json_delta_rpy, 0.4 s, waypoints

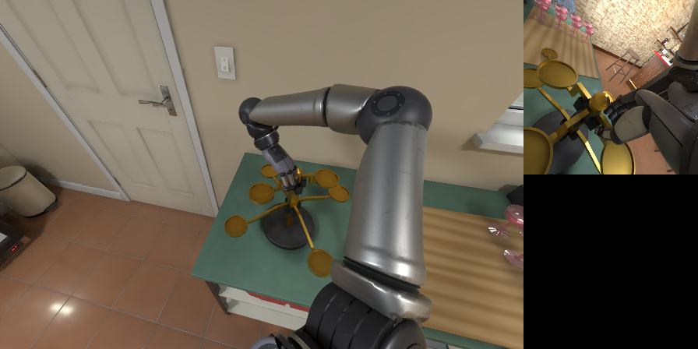R 388 -340 271, -1 -18 -98, -100 7 0, 23, tips 13 21 105, 17 57 105, 3 57 106, -11 58 102. Base. Head -37 46. Camera 115 -50 695, 56 -41 -72, -60 -80 0

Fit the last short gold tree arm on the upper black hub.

{"arm": {"position": {"x": -5.3, "y": -1.0, "z": 49.8}, "rotation": {"roll": 0.1, "pitch": 0.1, "yaw": -5.6}, "thumb": {"thumb_x": -0.2, "thumb_y": -0.4, "thumb_z": 0.0}, "index": {"index_x": 0.2, "index_y": 0.0, "index_z": 0.0}, "middle": {"middle_x": -0.1, "middle_y": 0.1, "middle_z": 0.0}, "ring": {"ring_x": 0.0, "ring_y": 0.1, "ring_z": 0.0}}, "base": {"forward": -0.1, "left": 0.0, "turn_left": 0.0}}
